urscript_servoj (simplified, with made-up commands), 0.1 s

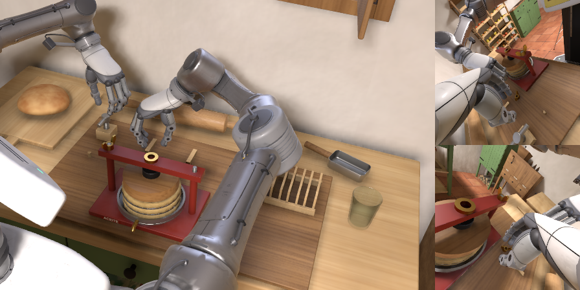R joints 99 29 -106 53 -22 67 93, 675 48 120, -1 0 -100, -34 94 0, 31, tips 15 27 134, 25 74 135, 7 74 135, -11 75 131. L joints 91 51 -75 63 135 -86 -75, 711 202 163, -1 -1 -100, 30 95 -1, 36, tips 14 -24 134, 25 -77 135, 7 -77 135, -12 -78 131. Torso joints 655. Base. Camera -257 -379 929, 75 21 -62, 33 -94 7
right: servoj([1.7208, 0.5097, -1.8438, 0.9286, -0.3895, 1.1712, 1.6298])
right: rq_move(179)
right: set_thumb([0.015, 0.027, 0.134])
right: set_index([0.025, 0.074, 0.135])
right: set_middle([0.007, 0.074, 0.135])
right: set_ring([-0.011, 0.075, 0.131])
left: servoj([1.5914, 0.8819, -1.3133, 1.1075, 2.3543, -1.4952, -1.3139])
left: rq_move(166)
left: set_thumb([0.014, -0.024, 0.134])
left: set_index([0.025, -0.077, 0.135])
left: set_middle([0.007, -0.077, 0.135])
left: set_ring([-0.012, -0.078, 0.131])
set_torso([0.655])
set_base([0.000, 0.000, 0.0000])

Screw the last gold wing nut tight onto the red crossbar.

right: servoj([1.6908, 0.3805, -1.8548, 0.7815, -0.3699, 1.1652, 1.6249])
right: set_thumb([0.015, 0.027, 0.133])
right: set_middle([0.006, 0.074, 0.135])
right: set_ring([-0.012, 0.075, 0.131])
left: servoj([1.5656, 0.8653, -1.3355, 1.0156, 2.3182, -1.4017, -1.2487])
left: set_thumb([0.015, -0.024, 0.133])
set_base([0.000, 0.000, 0.0001])
